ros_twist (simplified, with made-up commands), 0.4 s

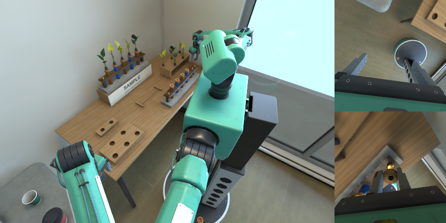R 305 -787 1024, 1 -1 -100, -74 -67 0, 32. L 365 432 1222, 0 0 -100, 0 -100 0, 110. Base. Camera 66 548 1852, 23 -62 -75, -94 -35 0

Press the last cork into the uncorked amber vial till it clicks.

right_twist: {linear: {x: 0.023, y: 0.114, z: -0.011}, angular: {x: 0.01, y: 0.01, z: 0.17}}
right_gripper: {position: 0.023}
left_twist: {linear: {x: -0.001, y: 0.002, z: 0.000}, angular: {x: 0.00, y: 0.00, z: 0.00}}
left_gripper: {position: 0.110}
cmd_vel: {linear: {x: 0.000, y: 0.000}, angular: {z: 0.000}}
